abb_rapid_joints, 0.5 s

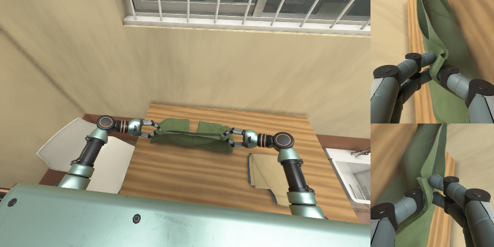R joints -3 24 100 84 -73 -42, 468 -159 237, 28 85 -45, 62 19 76, 0, tips 0 -8 146, 12 4 148, -12 4 147. L joints -2 28 97 89 -74 -45, 471 186 238, 26 -86 -45, -62 21 -76, 0, tips 0 7 146, 12 -4 147, -12 -4 147. Torso joints 881. Base. Camera 124 8 831, 56 6 -83, 10 -99 0
T_ROB_R: MoveAbsJ [-3.1,24.1,99.9,84.3,-73.1,-42.4], vmax, fine, tool0;
T_ROB_R: g_MoveTo 0.0;
T_ROB_R: Set_thumb [0.0,-8.4,146.2];
T_ROB_R: Set_index [11.5,3.6,147.7];
T_ROB_R: Set_middle [-11.5,4.1,146.8];
T_ROB_L: MoveAbsJ [-1.9,28.2,96.6,89.3,-74.0,-45.0], vmax, fine, tool0;
T_ROB_L: g_MoveTo 0.0;
T_ROB_L: Set_thumb [0.0,7.1,145.9];
T_ROB_L: Set_index [11.5,-3.6,147.4];
T_ROB_L: Set_middle [-11.5,-3.6,147.4];
Set_torso [881.3];
Set_base [0.0,0.0,0.0];

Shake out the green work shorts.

T_ROB_R: MoveAbsJ [-14.4,23.3,100.0,80.6,-74.4,-66.6], vmax, fine, tool0;
T_ROB_R: Set_thumb [0.0,16.8,131.5];
T_ROB_R: Set_index [11.5,-17.5,136.7];
T_ROB_R: Set_middle [-11.5,-14.4,136.7];
T_ROB_L: MoveAbsJ [-13.3,27.9,97.0,85.9,-74.7,-69.0], vmax, fine, tool0;
T_ROB_L: Set_thumb [0.0,-17.8,131.3];
T_ROB_L: Set_index [11.5,16.8,136.3];
T_ROB_L: Set_middle [-11.5,16.9,136.3];
Set_base [0.2,0.1,0.0];
